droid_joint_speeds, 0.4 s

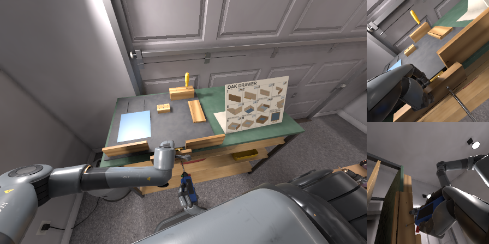R joints -1 41 -84 79 -125 -91 86, 262 -92 -5, 99 -14 7, 7 80 60, 37, tips 17 20 123, 26 71 125, 6 75 124, -14 68 121. L joints 57 33 -96 115 14 -77 100, 427 -66 30, -1 -1 -100, -98 20 1, 11, tips 17 -33 123, 25 -62 124, 6 -61 125, -14 -60 121. Torso joints 723. Base. Camera 122 -26 635, 62 -22 -75, -33 -94 0

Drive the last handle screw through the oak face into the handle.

[0.00, 0.00, 0.00, 0.00, 0.00, 0.00, 0.00, 0.77, 0.000, 0.000, 0.000, 0.000, 0.000, 0.000, 0.000, 0.000, 0.000, 0.000, 0.000, 0.000, 0.00, 0.00, 0.00, 0.00, 0.00, 0.00, 0.00, 1.00, 0.000, 0.000, 0.000, 0.000, 0.000, 0.000, 0.000, 0.000, 0.000, 0.000, 0.000, 0.000, 0.000, 0.000, 0.000, 0.000]
